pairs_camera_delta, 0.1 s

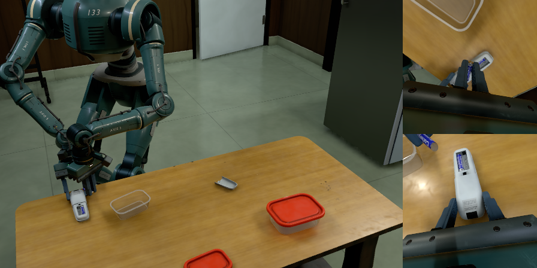R -437 214 1391, 28 93 -22, -92 20 -33, 49. L -362 184 1295, 2 86 51, -54 44 -72, 9. Base. Camera 1385, -2 -87 -50

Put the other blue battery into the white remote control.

R: position x=+0 y=+0 z=+0 grip=-10 | L: position x=-41 y=+12 z=+5 rotation rx=+0.2 ry=+15.3 rz=+9.5 grip=-2
